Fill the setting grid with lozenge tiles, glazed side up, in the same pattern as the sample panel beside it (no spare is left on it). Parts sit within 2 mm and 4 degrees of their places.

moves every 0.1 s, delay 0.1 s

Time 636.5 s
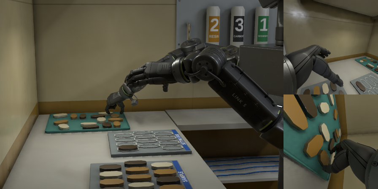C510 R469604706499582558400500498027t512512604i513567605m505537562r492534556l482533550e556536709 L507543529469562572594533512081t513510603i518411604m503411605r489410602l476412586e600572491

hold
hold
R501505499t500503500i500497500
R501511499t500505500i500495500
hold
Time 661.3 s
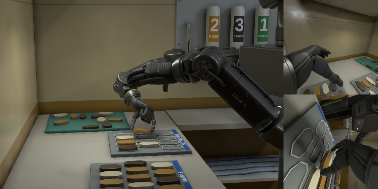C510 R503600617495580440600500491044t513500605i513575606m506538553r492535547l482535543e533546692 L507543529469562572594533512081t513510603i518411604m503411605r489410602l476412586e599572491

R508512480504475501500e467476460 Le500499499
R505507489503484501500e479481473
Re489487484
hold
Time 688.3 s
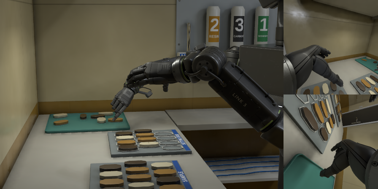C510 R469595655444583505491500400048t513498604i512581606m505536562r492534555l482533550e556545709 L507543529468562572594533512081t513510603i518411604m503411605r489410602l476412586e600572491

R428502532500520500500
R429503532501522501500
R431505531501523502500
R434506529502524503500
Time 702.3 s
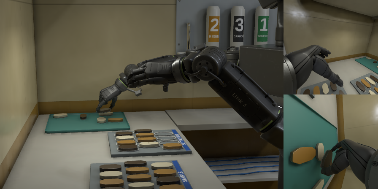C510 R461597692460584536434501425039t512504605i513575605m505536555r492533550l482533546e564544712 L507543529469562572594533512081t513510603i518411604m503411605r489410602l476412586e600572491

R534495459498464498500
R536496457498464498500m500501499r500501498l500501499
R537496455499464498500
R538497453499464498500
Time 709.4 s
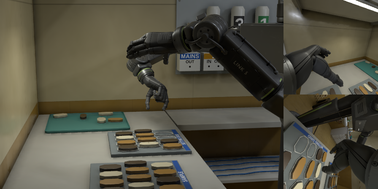C510 R511581629482585450594500467029t513510605i513567605m505536562r492534555l482533550e548526705 L507524529469562572594533512081t513510603i518411604m503411605r489410602l476412586e599554491

R466512559503529499500t500505500i500493500m500500499r500500499l500500499e526507513
R465514560503529499500t500501500i500498500m500500501r500501500l501500500e521507510
R464515561503529499500i500502500r500500501e516506507
R463516560503528499500m500500501r500500501l500500501e510504504
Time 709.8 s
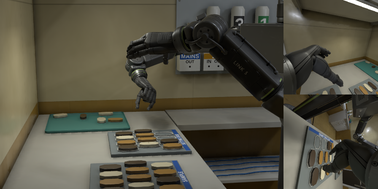C510 R499585648470586460579500439026t513512605i513564605m505536563r492534555l482533550e556528709 L507524529469562572594533512081t513510603i518411604m503411605r489410602l476412586e599554491

R463516560503528498500
R464517559503529498500
R465518557503529498500
R467518554502529498500
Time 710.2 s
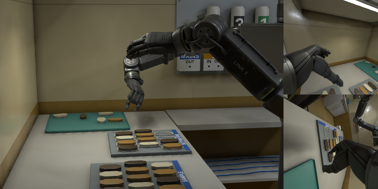C510 R487591667462588473557499418027t513512605i513567605m505536563r492534556l482533550e557528709 L507524529469562572594533512081t513510603i518411604m503411605r489410602l476412586e599554491

R468519551502529498500
R470519546502529498500
R473520542502528498500
R477521535502526498500
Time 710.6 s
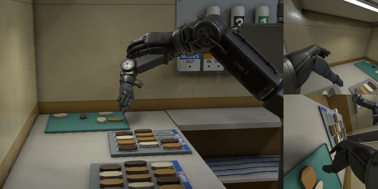C510 R476598684458590488526499403028t513512605i513567605m505536563r492534556l482533550e553528708 L507524529469562572594533512081t513510603i518411604m503411605r489410602l476412586e599554491

R481522529502523499500
R487516519
R493509510501509500500
hold
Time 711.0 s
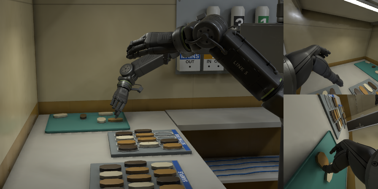C510 R471603691458590496510500400028t513512605i513567605m505536563r492534556l482533550e549528705 L507524529469562572594533512081t513510603i518411604m503411605r489410602l476412586e599554491

hold
R501499500
hold
R501500500t500503500i500497500
R502507499500499500500t500506500i500495500
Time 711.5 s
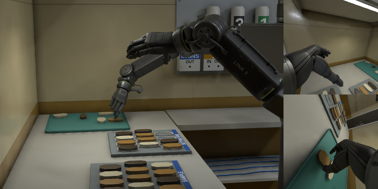C510 R471604691458591497508500400027t513512605i513566605m505536563r492534556l482533550e549528705 L507524529469562572594533512081t513510603i518411604m503411605r489410602l476412586e599554491

R503513499
R503512499500499500500t500505500i500495500
R502506500t500505500i500495500
Rt501503499i500497499
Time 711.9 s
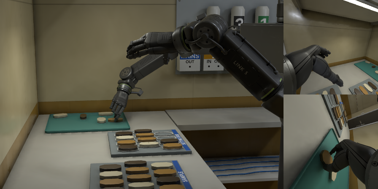C510 R471607691458591496509500400021t512516605i512563606m505536563r492534556l482533550e547528704 L507524529469562572594533512081t513510603i518411604m503411605r489410602l476412586e599554491

R501498500t501508499i501492499m500500498r500500498l501500498
R501490499t501511498i501489498m500500497
R502480498r500500497
R507474491500499499500t501512498i501488498m500500497l501500498
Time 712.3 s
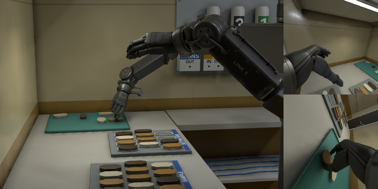C510 R471606691458591496509500400020t512517605i512562605m505536560r492534554l483533549e548528705 L507524529469562572594533512081t513510603i518411604m503411605r489410602l476412586e599554491

R514473482500499497500m500500497r500500498
R522477471500499496500r500500498l500500498e528503514
R527481463501499496500m500500497r500500498l500500498e528503513
R533486455501499496500e528503512
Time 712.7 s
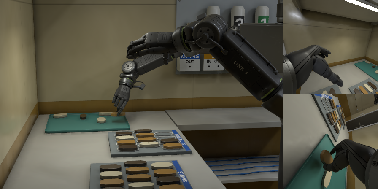C510 R478598682462592497510501401020t512517605i512562605m505536557r492534551l482533546e557528709 L507524529469562572594533512081t513510603i518411604m503411605r489410602l476412586e599554491

R537489449500499496500m500500497r500500498l500500498
R541492444
R544494440500499498500
R547497437m500501498r500501498l500501499
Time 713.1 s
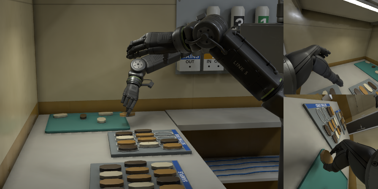C510 R489596668464593497511501401020t512517605i512562605m505536554r492534550l482533545e565528713 L507524529469562572594533512081t513510603i518411604m503411605r489410602l476412586e599554491

R548499436499499499500
R549501435
R548502436498498500500e497494499
R547504438499498501500e491496497
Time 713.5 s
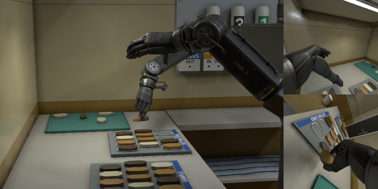C510 R503596648465593497511502401020t512517605i512562605m505537553r492534548l482534544e567525713 L507524529469562572594533512081t513510603i518411604m503411605r489410602l476412586e599554491

R546506440499498502500r499501499l500501499
R543508444499498503500
R540509449498498504500
R534513456498499505500
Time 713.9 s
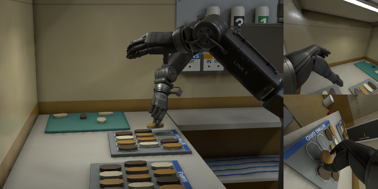C510 R517599630462592497513502401020t512517605i512562605m505537553r491535547l482535543e562524712 L507524529469562572594533512081t513510603i518411604m503411605r489410602l476412586e599554491

R529516463498499505500
R520513474498499504500
hold
hold
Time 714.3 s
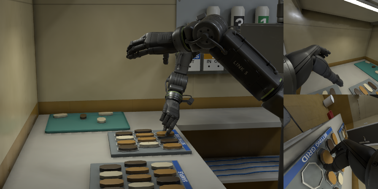C510 R524603621458591495514501401020t512517605i512562605m505537553r491535547l482535543e555527709 L507524528469562572594533512081t513510603i518411604m503411605r489410602l476412586e599554491

hold
hold
hold
R501504500t500510498i501491498r500501500
R501507501500499500500t500504500i501497500
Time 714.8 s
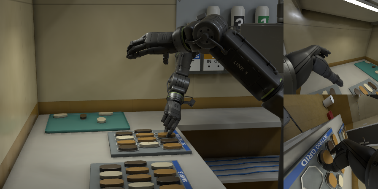C510 R524604621458590494514501401021t512517605i512562605m505537553r491535547l482535543e555527708 L507524529469562572594533512081t513510603i518411604m503411605r489410602l476412586e599554491

Rt500499500i500501500r500499500
Ri500501500r500499500
R501501500t500498500i500502500
Rt500498500i500502500
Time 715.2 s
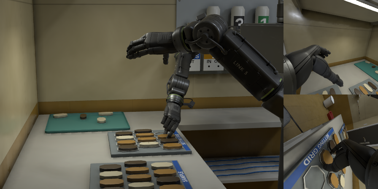C510 R524605621458590494515500401023t512515605i512564606m505537553r491535547l482535543e554527708 L507524529469562572594533512081t513510603i518411604m503411605r489410602l476412586e599554491

R501499499t500495500i500504500m500500501r500500501l500500501
R501496499t500497500m500499505r500499503l500499503
R501488500m500498506l500499502
R500480501500501500500m500499506r500499506l501498504
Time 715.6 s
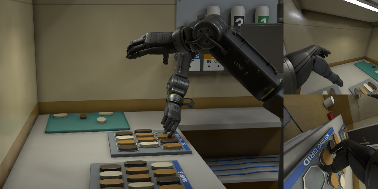C510 R524605621458591494515501401028t512511605i512567606m505536557r491534550l481534545e554527708 L507524529469562572594533512081t513510603i518411604m503411605r489410602l476412586e599554491

R494476507500504499500m500500505l500500503
R486477515500508498500
R477481524500513498500l500500501
R470486531500518498500m500500501r500500501l500500501
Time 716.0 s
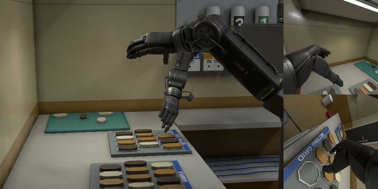C510 R519597626459591498506500400028t512511605i512567606m505536561r491534554l481534548e560525711 L507524528469562572594533512081t513510603i518411604m503411605r489410602l476412586e599554491

R464490537500522499500
R459493542500524499500
R455495547500525500500l501500501
R452496550500526500500
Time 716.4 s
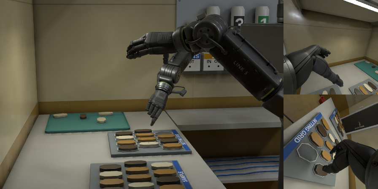C510 R506595639462592508481500402028t512511605i512567606m505536562r491533555l482534549e565524713 L507524529469562572594533512081t513510603i518411604m503411605r489410602l476412586e599554491

R450498553500527501500
R448499554501528502500l500499501
R446501555501530502500e495507498
R446502555502531503500e490509496
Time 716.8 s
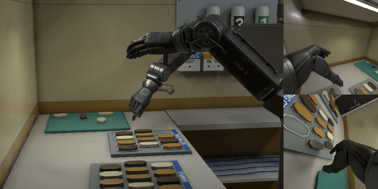C510 R491595654465592518456500410028t512511605i512567606m505536562r491533555l482533550e566524713 L507524529469562572594533512081t513510603i518411604m503411605r489410602l476412586e599554491

R446504554502533503500e484510494
R447505553503534504500e479509492
R449506551504536505500
R452507548505537505500
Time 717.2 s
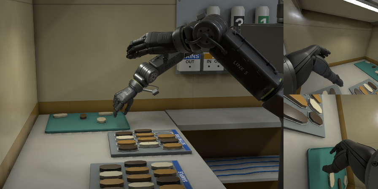C510 R472598673473590533423500436028t512511605i512567606m505536562r491533555l482533550e560527711 L507524529468562572594533512081t513510603i518411604m503411605r489410602l476412586e599554491

R456508544506538505500
R459510539507538504500
R464513533508536504500
R470515527508532504500
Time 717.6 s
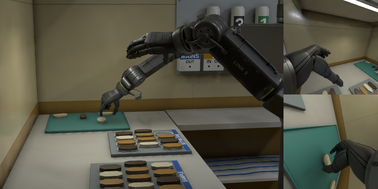C510 R461601685485588546406501467028t512511605i512567606m505536562r491533555l482533550e548527705 L507524529468562572594533512081t513510603i518411604m503411605r489410602l476412586e599554491

R480511517506522503500
hold
R496502502502505501500
hold
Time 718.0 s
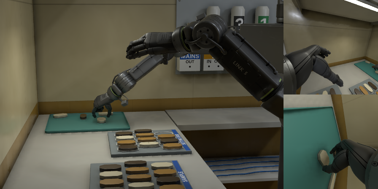C510 R456604689492585552401500485028t512511605i512567606m505536562r491533555l482533550e540527699 L507524529469562572594533512081t513510603i518411604m503411605r489410602l476412586e599554491

hold
R501499500
R501500500t500503500i500497500
R502506501t500505500i500495500
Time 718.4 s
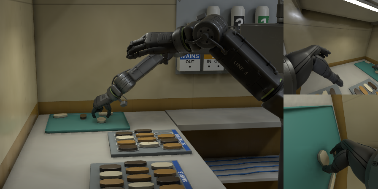C510 R456604689492585553401500486028t512511605i512567606m505536562r491533555l482533550e540527699 L507524529469562572594533512081t513510603i518411604m503411605r489410602l476412586e599554491

R502512501i500495500
R502511501t500505500i500494500
R501506500t500505500i500494500
Rt501503499i501497499
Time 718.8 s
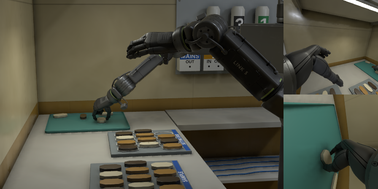C510 R456607690492585553401500486021t512515605i512562606m505536562r491533555l482533550e539528698 L507524529469562572594533512081t513510603i518411604m503411605r489410602l476412586e599554491

R502498499t501507498i501493498m500500499r500501499l501500499
R502489500t502512497i502489497m500500497r500500497l501500498
R503479498500498499500
R510473493499490497500t501511498m500500497r500500498l501500498
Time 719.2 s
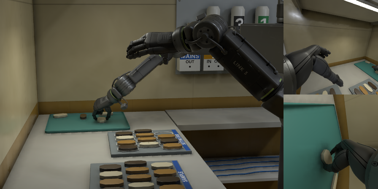C510 R456605689492585553401500485020t513517604i513562605m505536560r492534553l482533549e540527699 L507524529469562572594533512081t513510603i518411604m503411605r489410602l476412586e599554491

R518473486498479493500m500500497r500500498l501500498
R529478477498469491500r500500498
R537482471499463490500
R544487464500460490500m500500497r500500498l500500498
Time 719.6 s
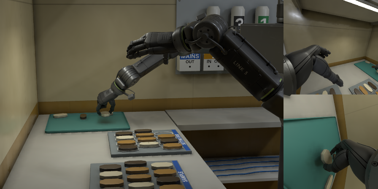C510 R463598684486586549409508460020t513517604i513562605m505536557r492533551l483533547e550527706 L507524529469562572594533512081t513510603i518411604m503411605r489410602l476412586e599554491

R550490460501459491500
R554493456501459493500e533501514
R558495453501461495500m500501498r500501498l500501498e531501512
R560497451501462497500e528500510
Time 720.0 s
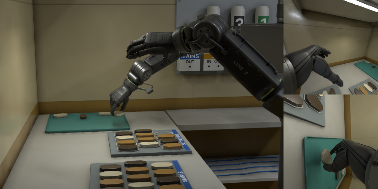C510 R478596671473587541435516425020t513517604i513562605m506536554r492533549l482533545e561527711 L507524529469562572594533512081t513510603i518411604m503411605r489410602l476412586e599554491

R562500450500464498500e525499508
R562502451499466499500
R562503451498468501500
R560504453496469502500m500501500r500501499l500501499
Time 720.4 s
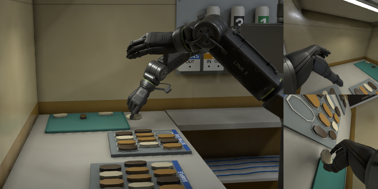C510 R497596655461587529468517407020t513517604i513562605m505537553r492534548l482534544e568526714 L507524529469562572594533512081t513510603i518411604m503411605r489410602l476412586e599554491

R557506455495470503500e513497503
R553508459493472504500e509497502
R548511463491474504500e504495502
R542515469490477504500r499501499e499497499
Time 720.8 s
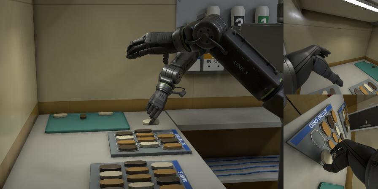C510 R513599642451586510497510401021t513517604i513562605m505538553r492535547l482535543e572525715 L507524529469562572594533512081t513510603i518411604m503411605r489410602l476412586e599554491

R535518475489481504500
R524515483
hold
R507503496498497500500
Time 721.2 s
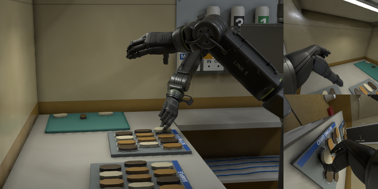C510 R522603635447585494513501401021t513517604i513562605m505538553r491536547l482535543e572525714 L507524529469562572594533512081t513510603i518411604m503411605r489410602l476412586e599554491

hold
hold
hold
hold
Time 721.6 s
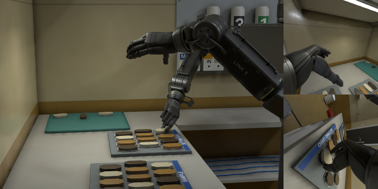C510 R522604635448585493514500401021t513517604i513562605m505538553r491536547l482535543e571525714 L507524529469562572594533512081t513510603i518411604m503411605r489410602l476412586e599554491

R500503499t501508499i501492499
R499506499500499500500t500503500i500497500
R499506499t500499500i500501500
Rt500499500i500501500
